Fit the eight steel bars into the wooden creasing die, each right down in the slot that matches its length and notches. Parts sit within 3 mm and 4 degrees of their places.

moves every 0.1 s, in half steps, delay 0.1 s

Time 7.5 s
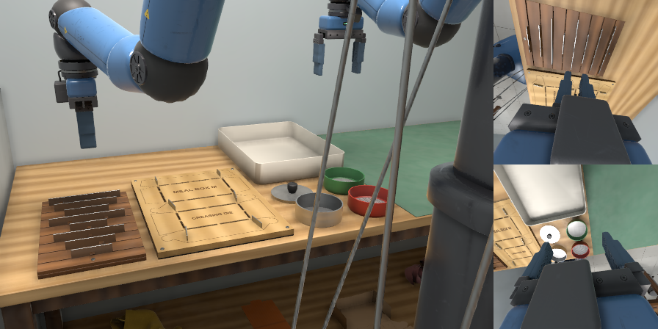C521 R555549539500600500595500533094e581513467 L424573467500600500467500594018e474525406

R500542500e500542500 L499542498e500542500
R500550500e502544499 L500552500e502542499
R500550500e500542497 L500550500e502542499
R500542500e500540500 L502542499e500540500
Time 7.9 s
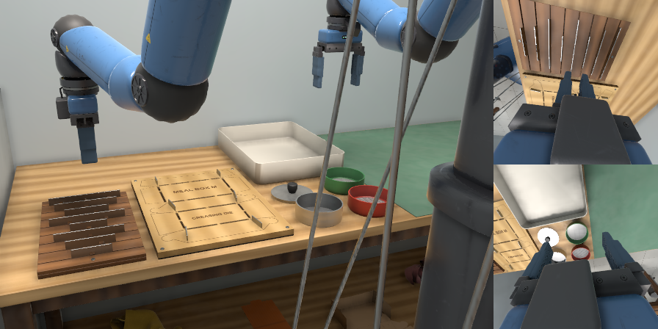C521 R555560539500600500595500532094e581523466 L424584467501600500467500594018e474535406

R500536500e500540500 L500536500e500540500
R500536500e500540500 L500538500e500540500
R500538500e500540500 L500540500e500540500
R500538500e500540500 L500538500e500540500
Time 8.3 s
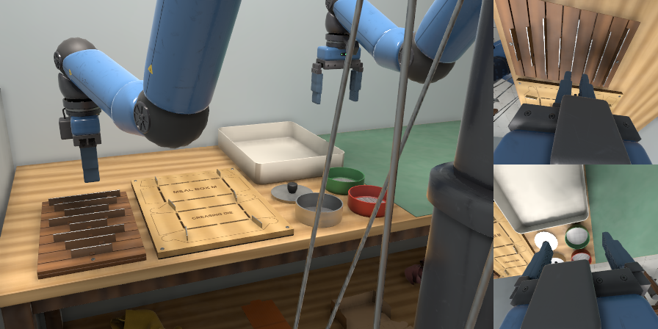C521 R555569539500600500595500532094e581532466 L424593467500600500467500594018e474544406

R500540500e500540500 L500538500e500540500
R500534500e498540501 L500532500e500540500
R502522499e500534503 L500522500e501536502
hold
